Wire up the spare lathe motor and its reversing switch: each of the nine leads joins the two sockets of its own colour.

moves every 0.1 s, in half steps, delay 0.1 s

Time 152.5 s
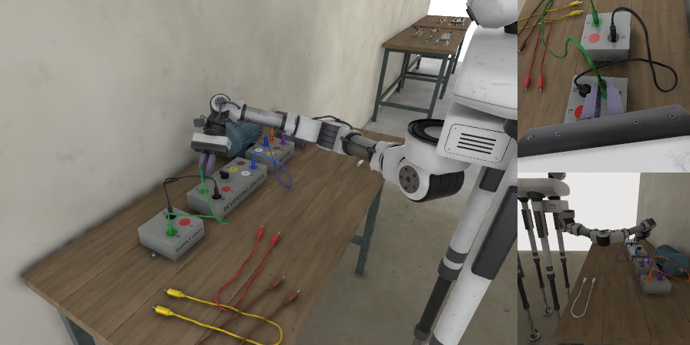C532 R461642462481570431404500526012e561618490

R500500500
hold
hold
hold
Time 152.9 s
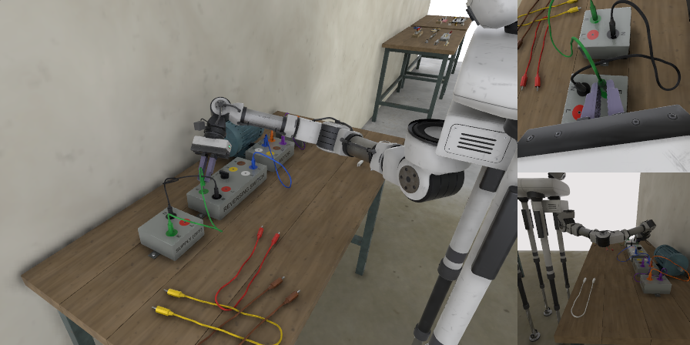C532 R461644462481570431404500527012e561618490

hold
hold
hold
hold
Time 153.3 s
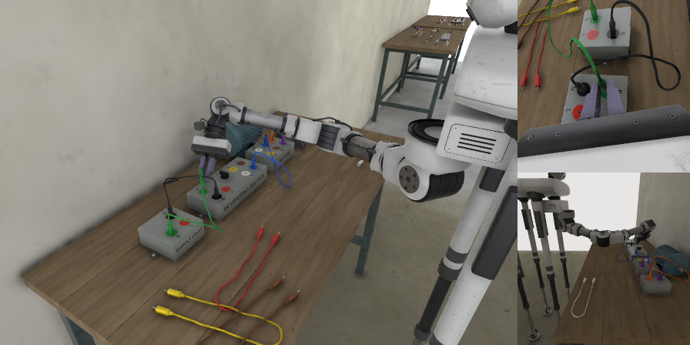C532 R461643462481570431404500527012e561618490

hold
R500504500
R498508501
R498512501
R500512500
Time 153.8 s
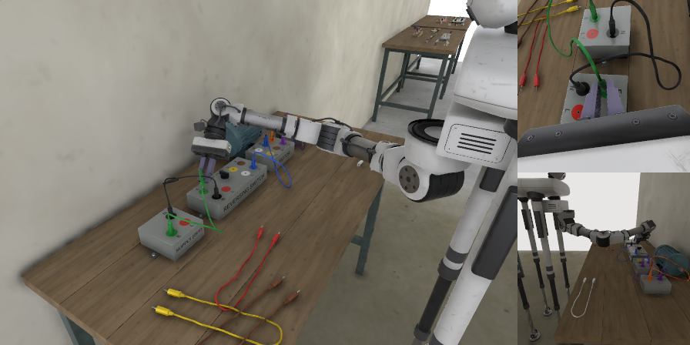C532 R461645463481570431404500527012e561619490

R499512498
R500512500
R500516500
R500518500
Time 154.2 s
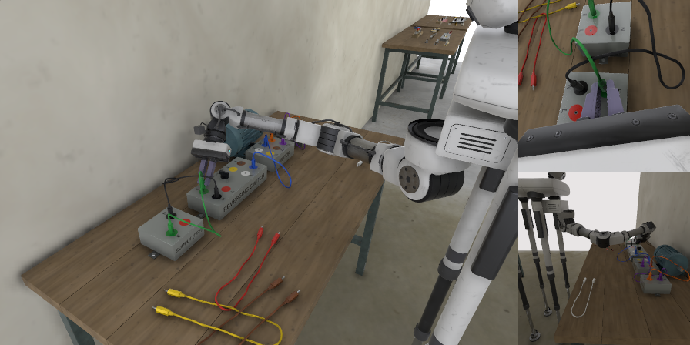C532 R461647462481570431404500527012e561620489

R500524500
R500528500
R500532500
R500532500502500499500
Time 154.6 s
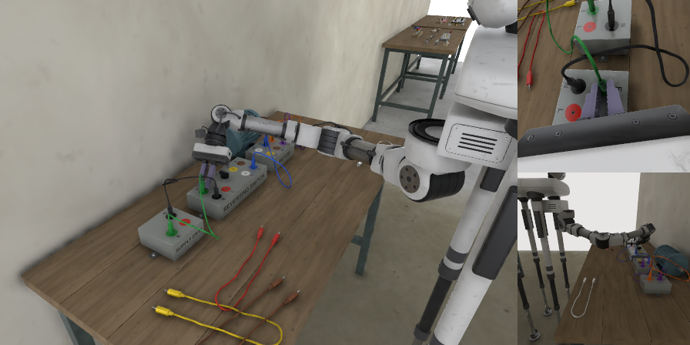C532 R461650462480569431404499527012e561622489

R500534500
R500532500
R500522500
R500512500
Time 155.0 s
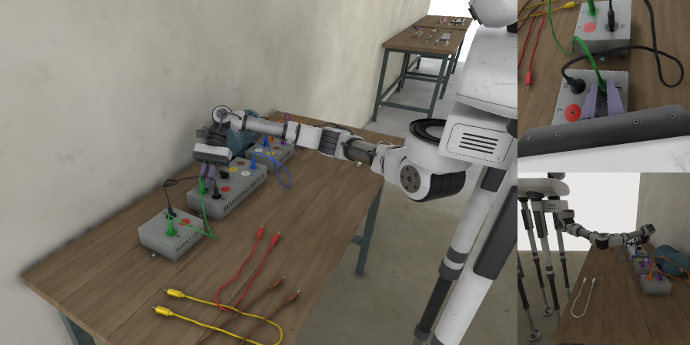C532 R461650462479569430404498527012e562623489

R500504500
R500498500
R500496500
hold
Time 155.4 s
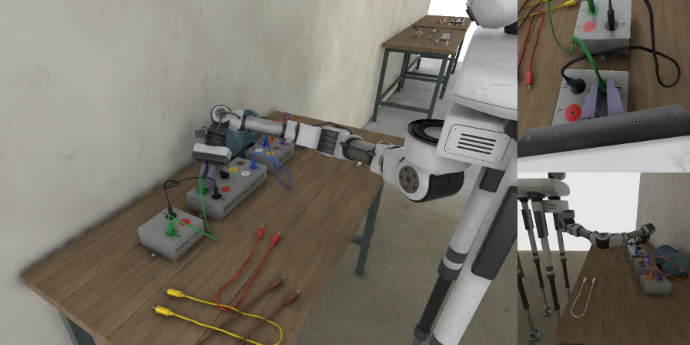C532 R461650462481570431404500527012e561622489

hold
hold
R501496502500500500512
hold
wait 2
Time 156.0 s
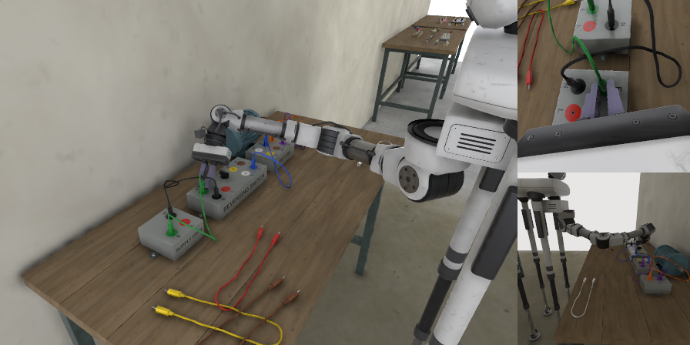C532 R461649462481570432404500527019e561621489

hold
hold
R503494505
R506480519
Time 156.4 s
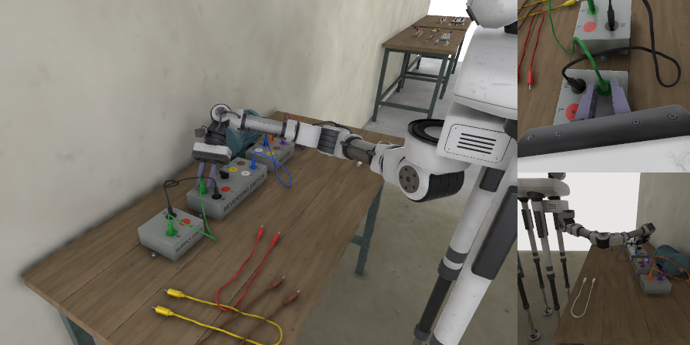C532 R461649463481570431404500527024e561621489

R511466528502500499500
R517458527503502498500
R525454511510504497500
R535450489519506494500
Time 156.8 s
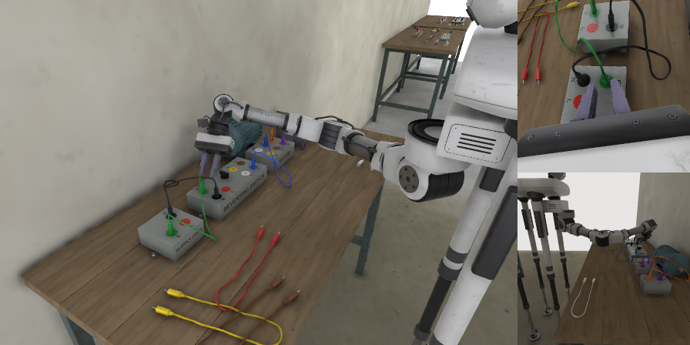C532 R464642468480572433404500528024e562618491

R546458463527510492500
R552470441533512489500
R555480426533512489506
R554488420533512486500
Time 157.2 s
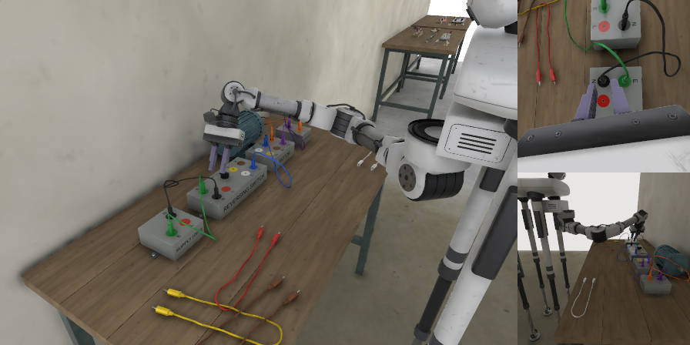C532 R473634459481585450406500535024e571609495

R553496418533512486500
R549498415533512486500
R547502416532512484500
R547504416531512482500
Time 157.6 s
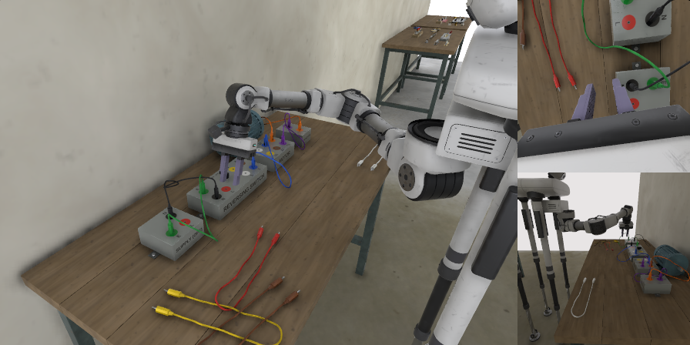C532 R484633442487596474410499543030e574597496

R547508416531512482500
R549510415531514482500
R549512415530514481500
R546514415528512480500
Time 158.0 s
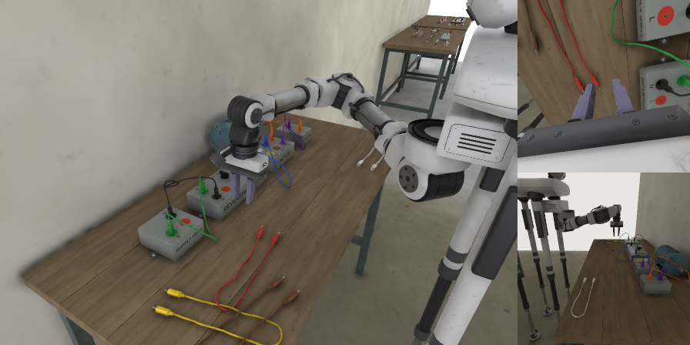C532 R495635425498600498414499551030e564582490

R546516415528512480500
R547518416529512479500
R547522416529512479500
R545524417529514477500
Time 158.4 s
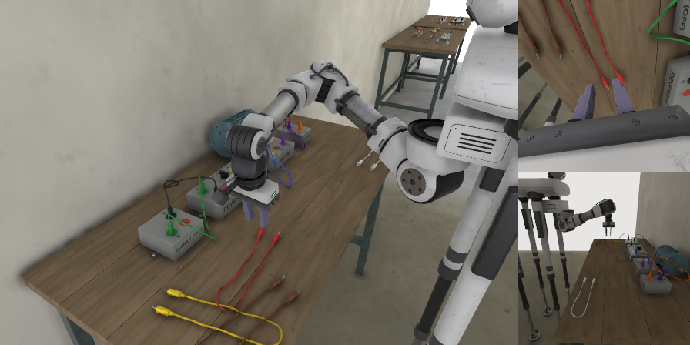C532 R505639407513597519419500558030e546571476

R545526417529514477500
R545530417526512476500
R545536420526512476500
R542542424525512475500
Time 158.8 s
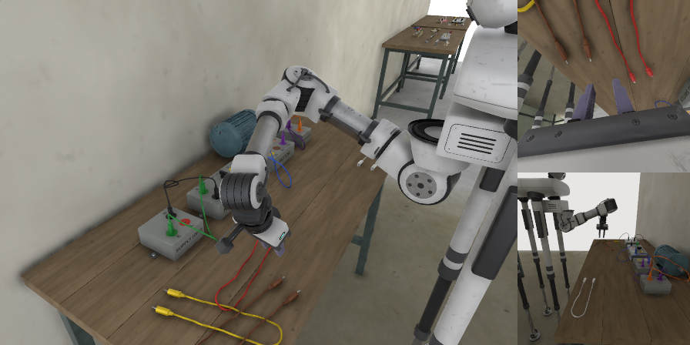C532 R514644390530588536424500565030e528569455

R537546431525512475500
R531550441521510477500
R524550457517508481500
R516546475510506490500
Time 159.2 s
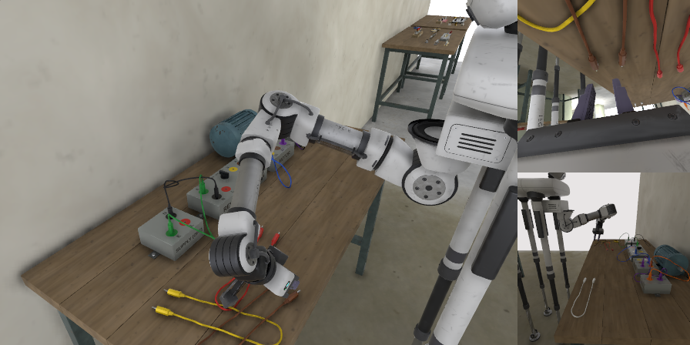C532 R522654377548574547430500571030e514578434

R508534489506504494500
hold
R499504498
hold
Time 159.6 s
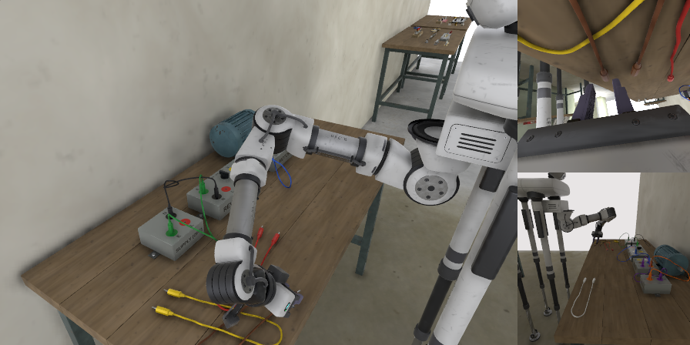C532 R523660375552570549432500573030e511585428

hold
hold
hold
R498500501
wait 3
R503508505498502501491
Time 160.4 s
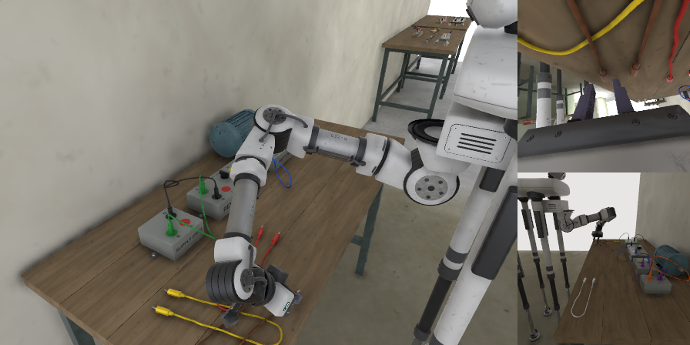C532 R523660375552570549432500573030e511585428

R504516511498504501500
R504520511
R501518506
R501514502
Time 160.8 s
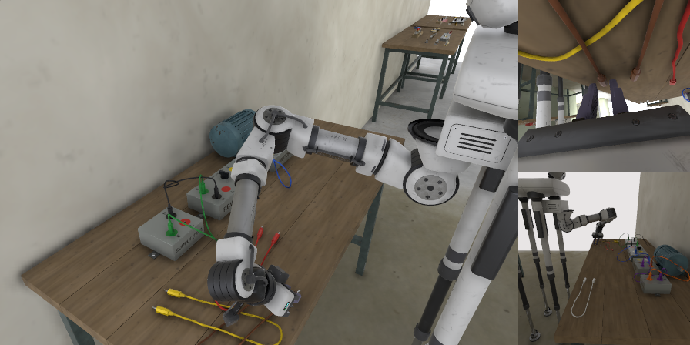C532 R524663377552571547433500574021e511586430

R500510500
hold
hold
R500500500500500500479
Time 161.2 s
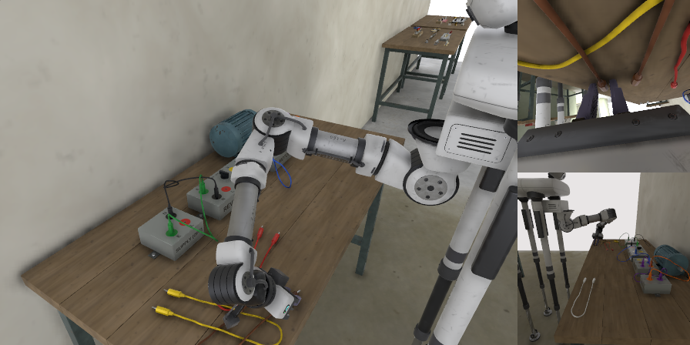C532 R524665377552571547433500574021e511587430

hold
hold
hold
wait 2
R500496500
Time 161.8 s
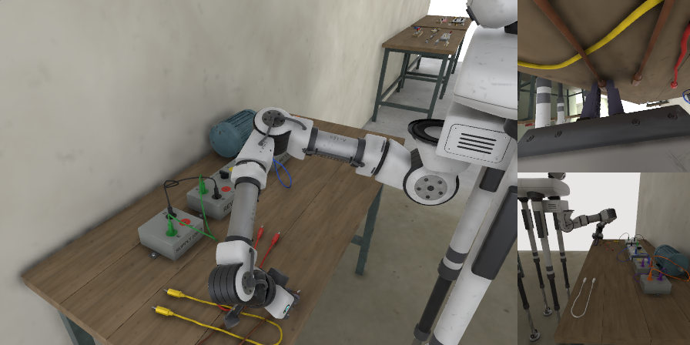C532 R524665377552571547433500574012e511587430

R499476498
R494454494497500502500
R488436491490502510500
R482426485483506519500
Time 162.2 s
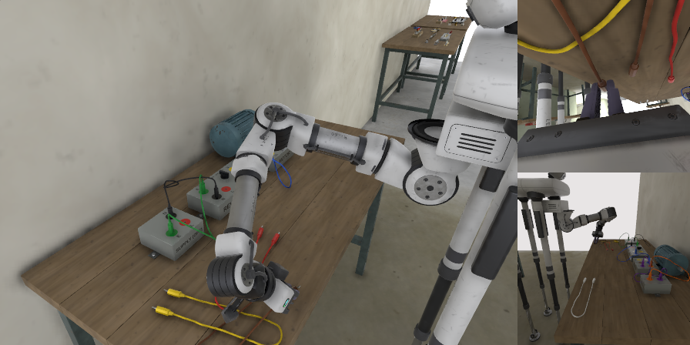C532 R523658376551573546433500574012e512584431

R475418480480508525500
R470412475477508529500
R466412471475508530500
R465412469475508530500e524474535
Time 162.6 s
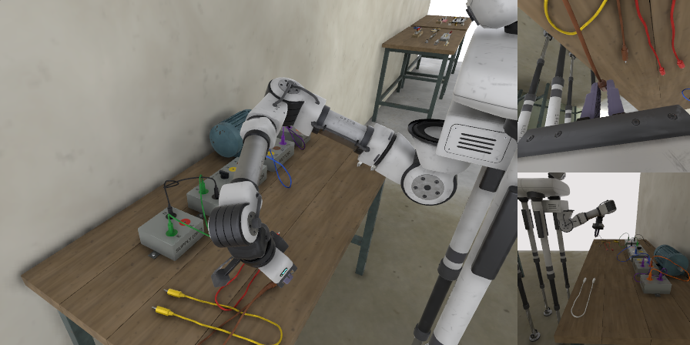C532 R517641371538587531437500578012e518572438

R464414468475508530500e519484530
R462416469476508532500e515494526
R462414469477508533500e512494518
R463414470476508532500e516486516
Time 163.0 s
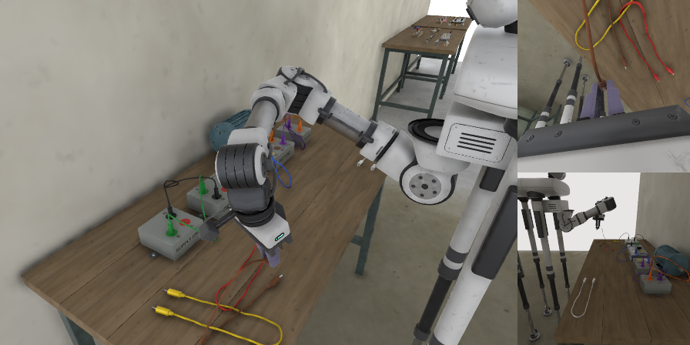C532 R509623364519597513441500581012e522566444

R462412473478508531500e512488514
R463412475479508532500e506498510
R464410477479508532500e510490510
R466410480480508534500e509490509
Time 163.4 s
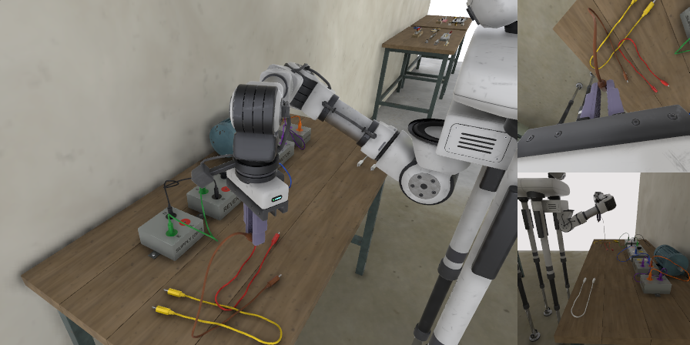C532 R502605359496600497446500584012e525565447

R470408483480508534500e506496506
R469408485480508534500e510490506
R468406488480508534500e519476510
R471404489481508536500e512484505
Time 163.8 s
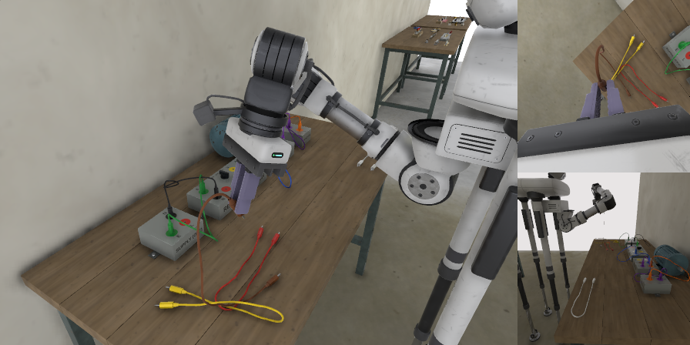C532 R495585355472595484451500587012e527563448

R475404491481508536500e502496499
R474408494483508535500e505494502
R475412496484508532500e507488501
R480418497484506529500e496500493
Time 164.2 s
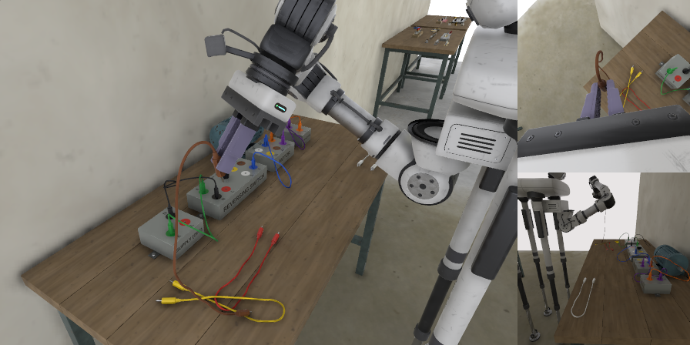C532 R489565353448582474455500590012e528560448

R483434498489504522500e492502490
R486452499493504513500e498494492
R493472499e503490494
R498488501499500503500
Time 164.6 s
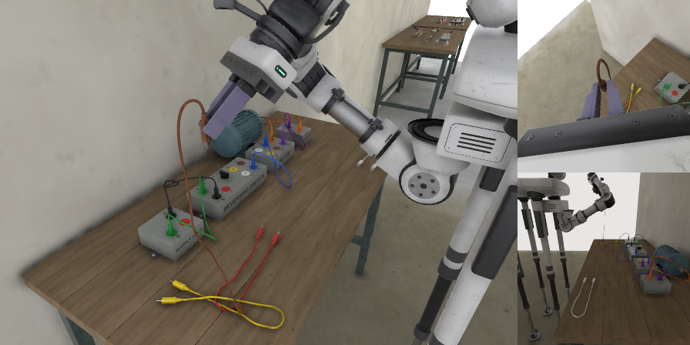C532 R486553353437572471458501591012e528559447

hold
hold
hold
hold
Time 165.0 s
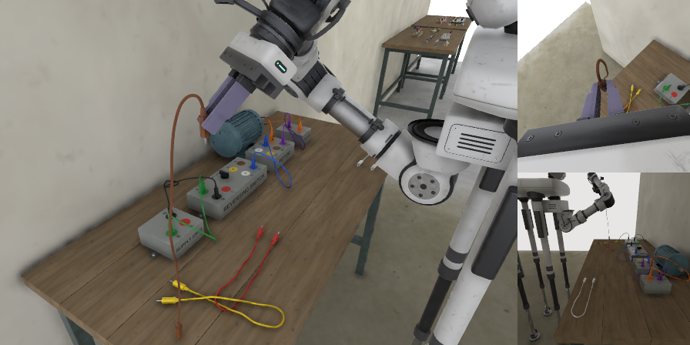C532 R486552353437572471458500591012e528559447

R500502500
hold
hold
hold
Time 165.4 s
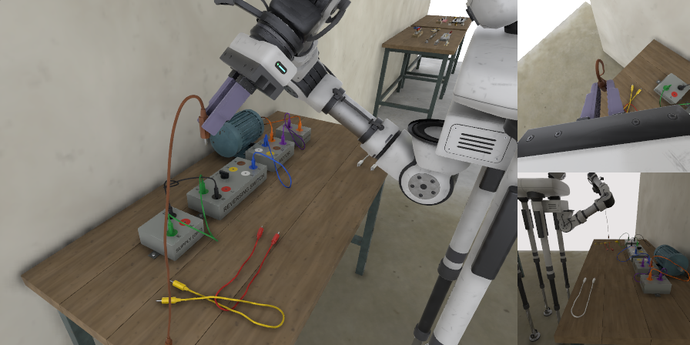C532 R486552353437572471458500591012e528559447

hold
hold
hold
hold
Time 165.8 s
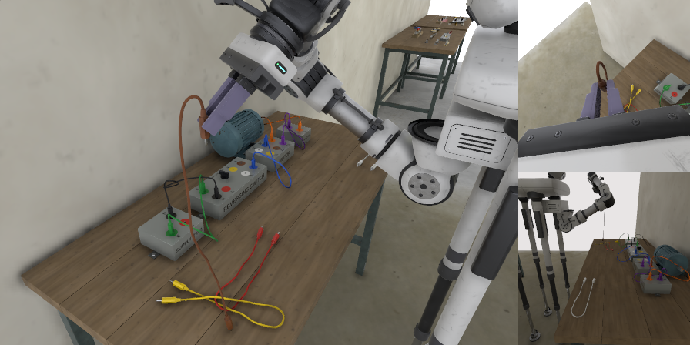C532 R486552353437572471458500591012e528559447

hold
hold
hold
hold
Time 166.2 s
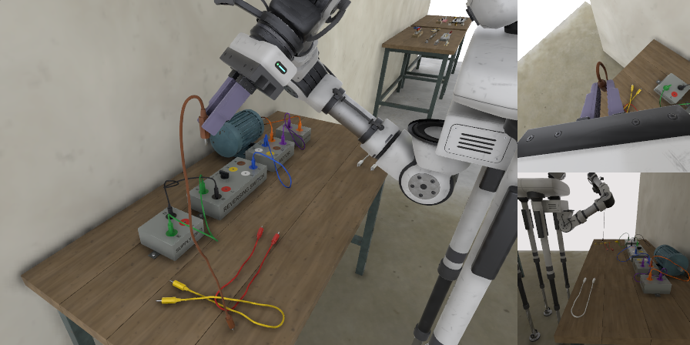C532 R486552353437572471458500591012e528559447

hold
hold
hold
hold
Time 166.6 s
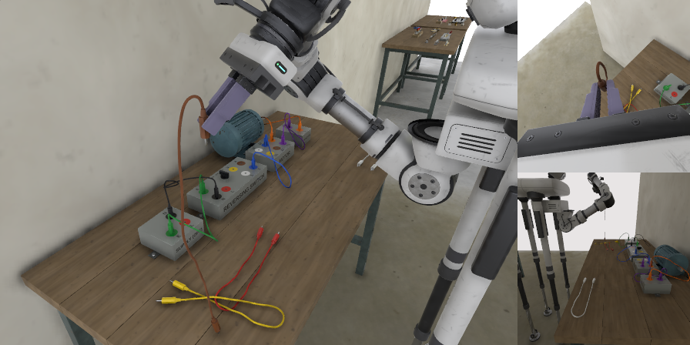C532 R486552353437572471458500591012e528559447

hold
hold
R509494525500508500500
R519486554500516500500
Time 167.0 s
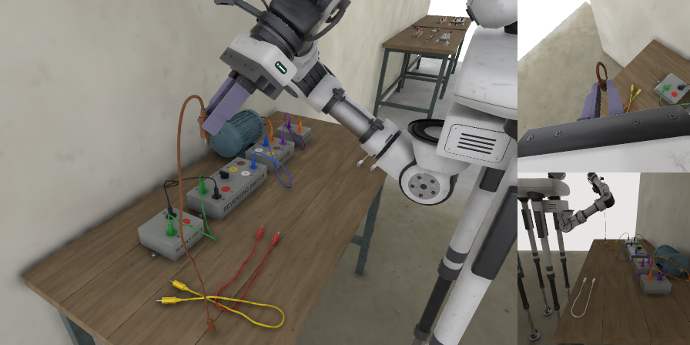C532 R486552353437572471458500591012e528559447

R530478582500524500500
R536478597500528500500e541490548
R541482603502530499500e543494552
R544486604502530499500e547494552
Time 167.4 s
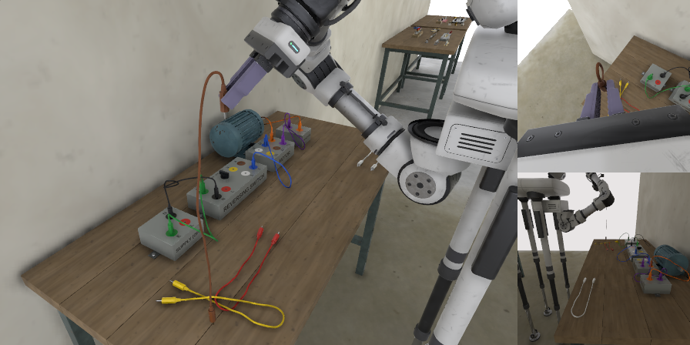C532 R492548371432571482475501597012e535557455

R549488603502532499500e558492555
R551490604500532500500e580482561
R553492603500532500500e602476564
R555494602502530499500e614476560
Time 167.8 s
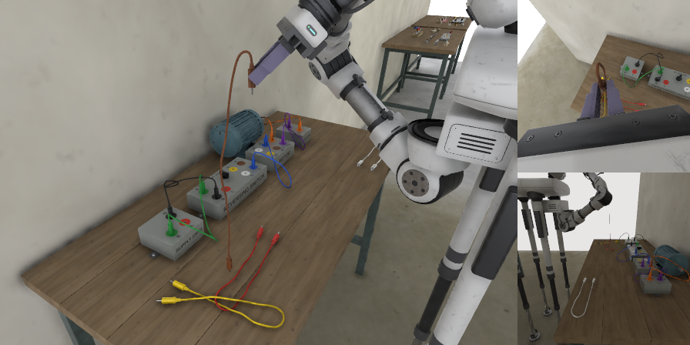C532 R502546392430571497497501600012e547555467

R555496602502530499500e619482553
R554496601500532500500e624486545
R556500600500532500500e624494538
R560502599502530499500e627500530
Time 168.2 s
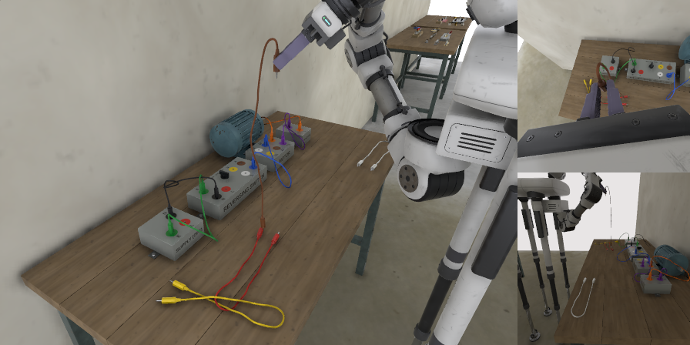C532 R513545413431571513519501598012e572551479

R560506599502530499500e631504521
R559508598500532500500e629508513
R559512598499532498500e628512504
R559518598499530498500e610526505
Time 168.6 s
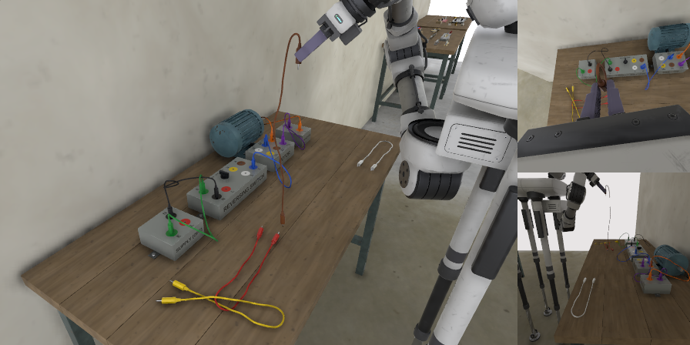C532 R525546434436571528540500592012e599552484

R560526595502530499500e599534502
R560532590502532499500e593538498
R561542585500532500500e613532481
R560552579500532500500e632524458
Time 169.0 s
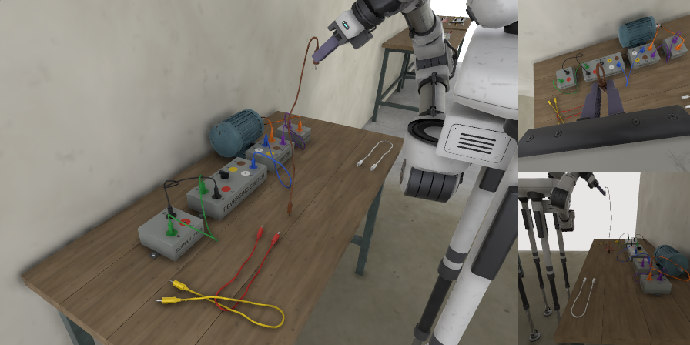C532 R538552454444572541559500581012e621559484

R555566570500530500500e624526451
R547578563500530500500
R528588558500530500500
R508592555500530500500
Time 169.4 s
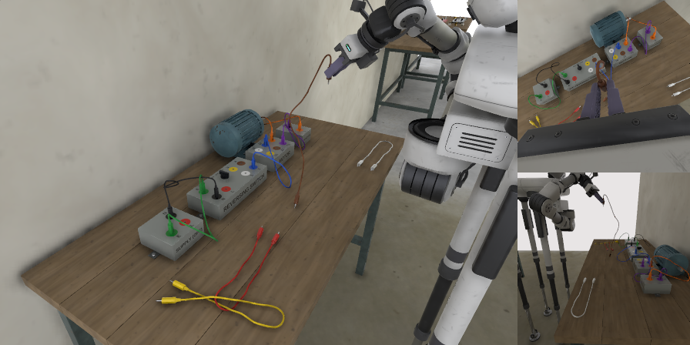C532 R548567468454572552575501566012e644566477

R487592551502530499500
R466590546500530500500
R449584540500530500500e446474523
R435578536500528500500e418474537
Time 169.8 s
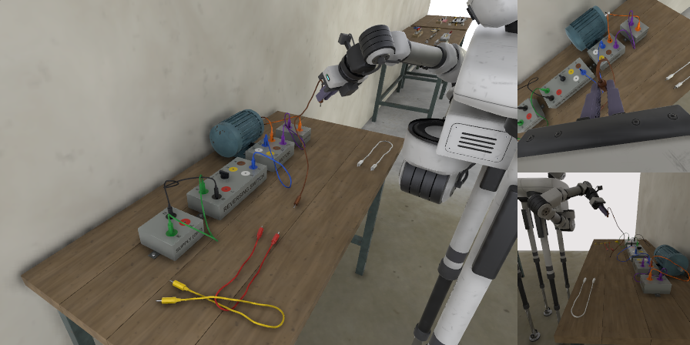C532 R545586479467572561588500548012e647568476

R426572532500528500500e390488552
R423568529500528500500e380488548
R417564528500528500500e377480534
R414560530500528500500
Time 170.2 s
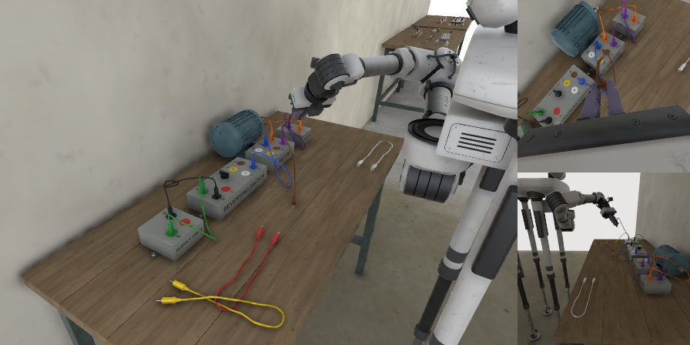C532 R530601486480572566596500529012e627565485

R413556533501528502500
R410550536501528502500
R408540540500528500500
R406532541500528500500
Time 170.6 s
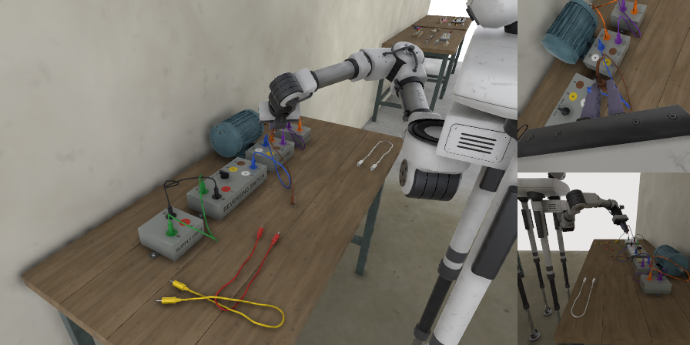C532 R513613493495572569600499508012e602562489

R406526545501528502500
R412528547501528502500
R424548540500528500500
R440572529500526500500
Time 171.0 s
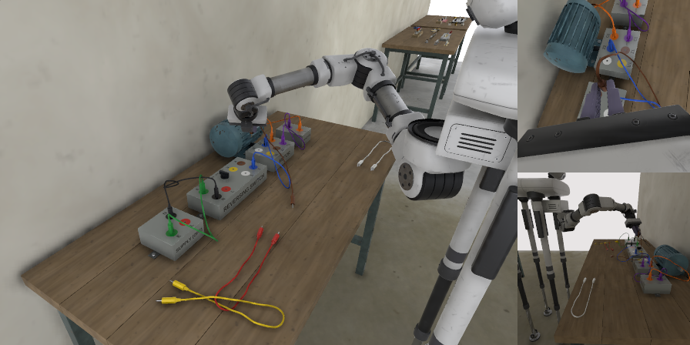C532 R495620503509572569599499488012e579565489

R460586518501522502500e434546496
R476586511501516502500
R489574504
R494562501498504501500
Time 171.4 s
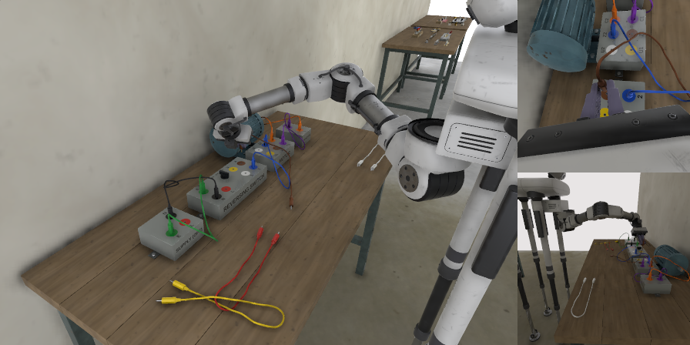C532 R488637507519571567596500474012e564575488

R496534500
R497512499
hold
hold
hold
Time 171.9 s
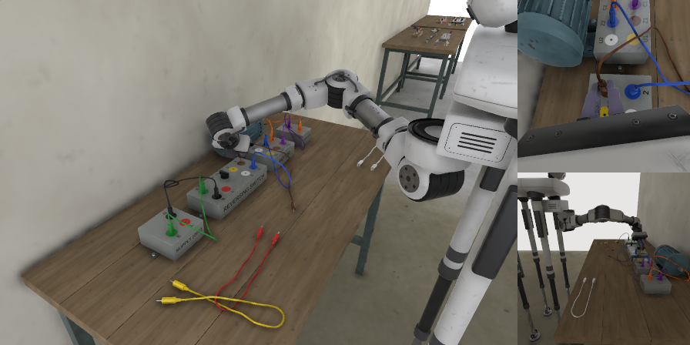C532 R487643507519572567596500473012e562580489

hold
hold
R501498502
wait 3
R500504500503500501500
R500510500
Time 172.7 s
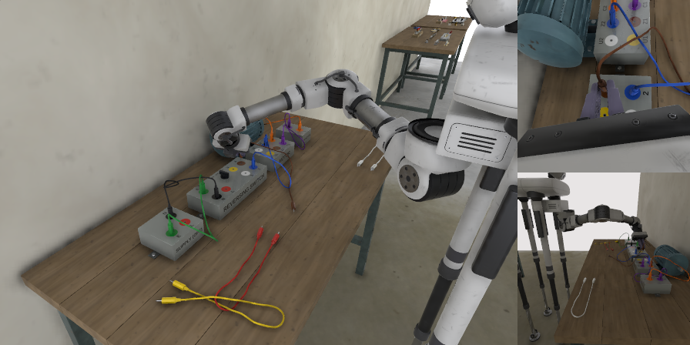C532 R487643507519572567596500473012e562580489

R500514500
R500514500
R500512500
R500512500
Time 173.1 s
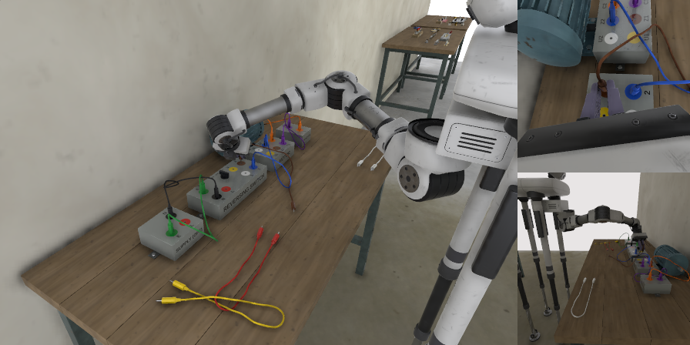C532 R488645507519571568596500473012e562581489

R500516500
R500520500
R500524500
R498526501
